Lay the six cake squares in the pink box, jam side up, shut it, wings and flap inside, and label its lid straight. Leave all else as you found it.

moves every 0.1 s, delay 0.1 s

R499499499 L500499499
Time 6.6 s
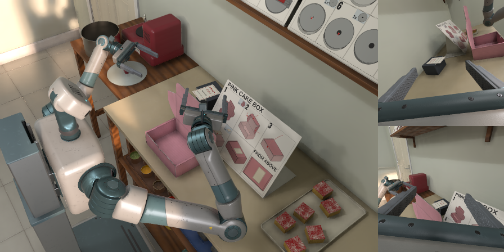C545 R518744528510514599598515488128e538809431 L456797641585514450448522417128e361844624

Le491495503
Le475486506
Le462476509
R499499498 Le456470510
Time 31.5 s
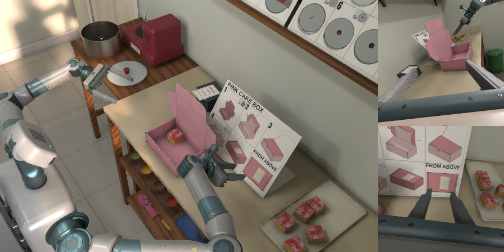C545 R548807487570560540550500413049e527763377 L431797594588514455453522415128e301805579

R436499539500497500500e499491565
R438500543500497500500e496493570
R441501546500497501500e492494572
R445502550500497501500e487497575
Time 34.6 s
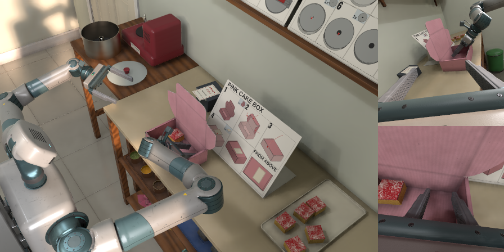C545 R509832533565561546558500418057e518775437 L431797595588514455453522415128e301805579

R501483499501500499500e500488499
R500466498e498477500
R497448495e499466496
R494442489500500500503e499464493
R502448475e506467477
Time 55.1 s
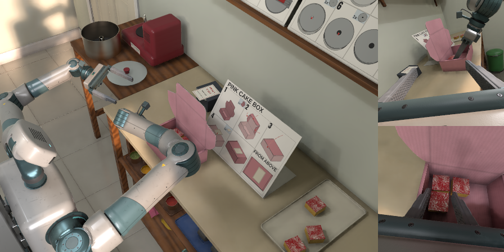C545 R478821550555574539558500418057e498760463 L431797595588514455453522415128e301805579

R522457463500500500504
R538472453
R547482448e538489442
R551490447
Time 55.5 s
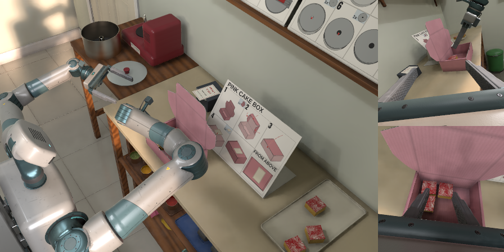C545 R485808539555574539558500418061e504751453 L431797594588514455453522415128e301805579

R552494448499500500504
R553497448
R555499448
R556500449e526507430
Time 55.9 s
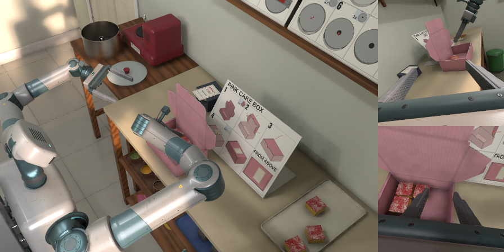C545 R504806521555574539558500419065e518751426 L430797595588514455453522415128e301805579

R557501450499500500503e522508429
R557501451e518510430
R558502453e514511431
R559503454e510512434
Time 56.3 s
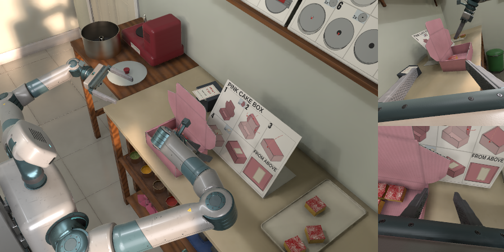C545 R521806507555574539558499419068e524753409 L431797594588514455453522415128e301805579

R561503456500500500504e506512436
R562503458500501500500
R563503459
R564504461
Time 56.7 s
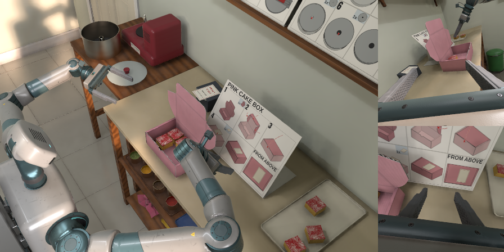C545 R540808493555574538558499419072e526756388 L431797594588514455453522415128e301805579

R565504463
R566505465501501500500e497514463
R567505466501501499503e496511468
R568505467501502499500e496509473
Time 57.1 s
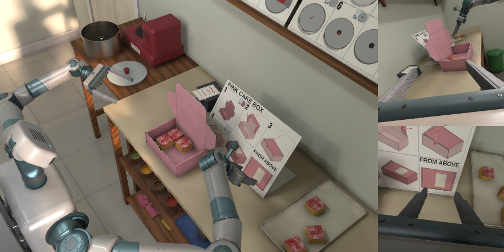C545 R562809482555575538558499418072e526762372 L431797594588514455453522415128e301805579

R568506469
R569507471
R570508473501502500500
R571508476501502499500
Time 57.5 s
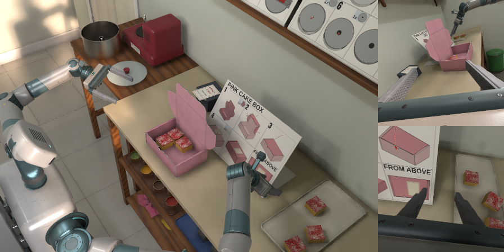C545 R587812471555574537556500417075e525766364 L431797594588514455453522415128e301805579

R570509479501502499500
R569510481501502499500e504508515
R565509484
R556508487501502499500
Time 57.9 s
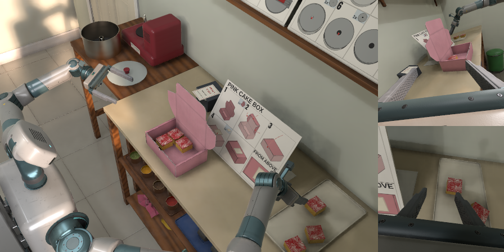C545 R607815465556574537555500416075e525768366 L431797594588514455453522415128e301805579

R544506490
R527503494
R513501496
R504499499
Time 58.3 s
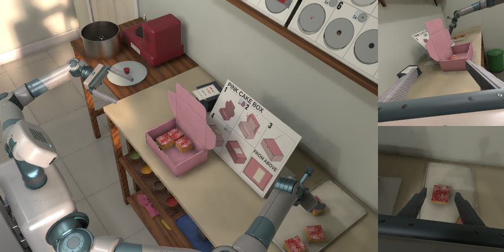C545 R621818462557574537554501416075e527770373 L431797594588514455453522415128e301805579

hold
hold
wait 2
R504510503
R509520506
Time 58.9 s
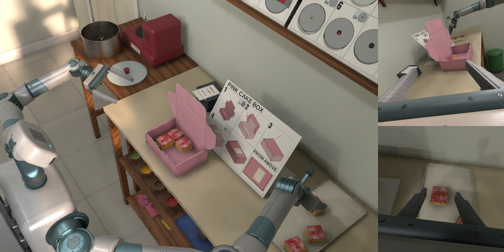C545 R621818462557573537554500416075e527770373 L431797594588514455453522415128e301805579

R513529508
R514531508
R512528508
R510524506
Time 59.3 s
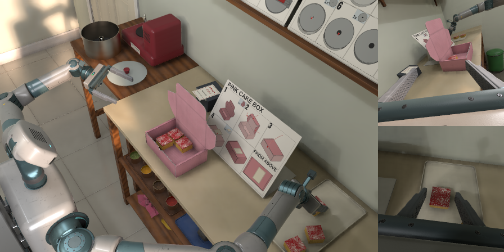C545 R625826465557574537554501416075e528774378 L431797595588514455453522415128e301805579

R507515504
hold
R501502500
hold
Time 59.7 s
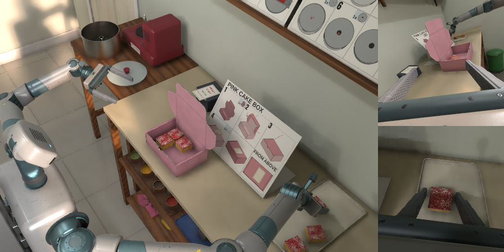C545 R628832467557573537554501416075e528778382 L431797594588514455453522415128e301805579

hold
R499499499500500500474
hold
hold
hold
